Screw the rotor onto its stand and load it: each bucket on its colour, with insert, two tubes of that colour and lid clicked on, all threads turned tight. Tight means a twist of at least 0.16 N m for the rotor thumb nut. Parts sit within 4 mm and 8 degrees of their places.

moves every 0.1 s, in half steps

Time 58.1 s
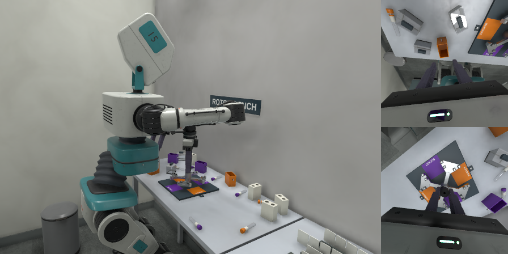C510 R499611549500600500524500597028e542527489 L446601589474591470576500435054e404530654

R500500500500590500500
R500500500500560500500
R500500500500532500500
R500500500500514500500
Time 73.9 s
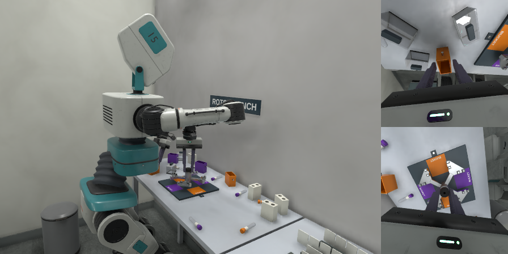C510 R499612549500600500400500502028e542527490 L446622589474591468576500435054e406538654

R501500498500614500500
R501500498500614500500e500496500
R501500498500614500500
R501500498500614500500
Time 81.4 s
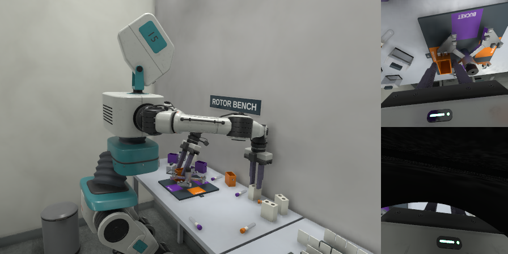C510 R579617520500600500555499417031e542535456 L487620563466591478554500416053e459541630

R500496500 L501464503502498501500e502472501
R497486501 L507452509506488500500
R494474504 L516448519513472500500
R481462510 L527456536519454501500
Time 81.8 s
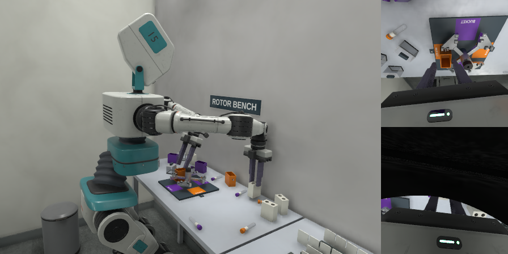C510 R578613521501600500555499417031e542534456 L490609566469593480566506425053e459533631

R463454518 L537474550525436501500
R438454528 L544490561530424500500
R417460540 L547498564532416499500
R403466547 L548500567531412497500e490466505
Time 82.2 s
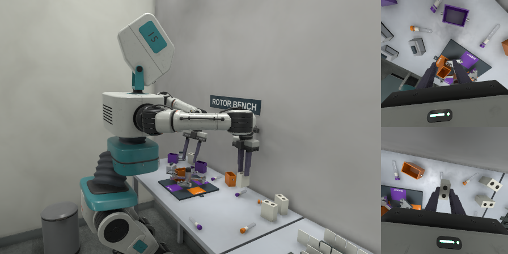C510 R562604528501600500555499417031e542530456 L500607579480597486596517478053e456526633

R398470550501502503500 L550500567528412493500e490466503
R396470551 L550500567524412492500e490472503
R398470552 L550500567521410491500
R396470551e505474551 L547502564519414490500
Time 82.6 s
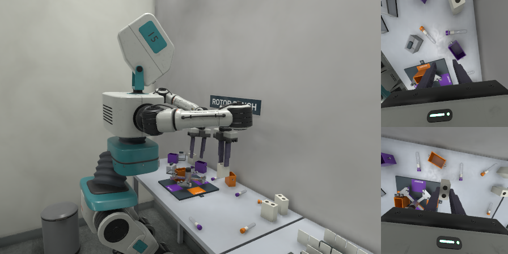C510 R539597539501600500554500416031e543526463 L511607594493600494588509547053e453520634

R396472551 L541506556514424490500
R396470549 L533508544510440491500
R396470551 L521512529507460492500
R396470551 L512512515504478495500
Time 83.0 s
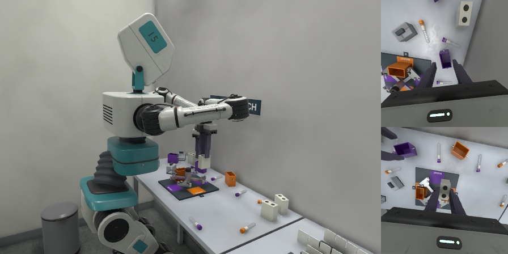C510 R516590551501600500554500416031e543521478 L517609603500600500563500578053e453519634

R398470550499502502500 L504508506
R403476549e477470585 L502504501
R409488545 L500502500
R425508536502500501500
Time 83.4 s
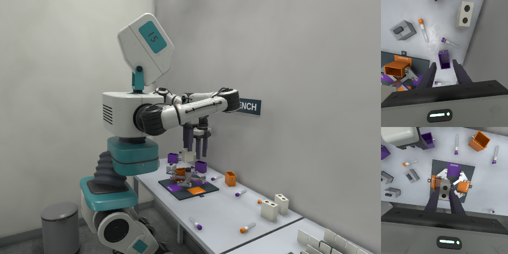C510 R495586561500600499554499416031e538515498 L518610603500600500562500579053e453520634

R448532525
R471546515
R487544506
R497534501
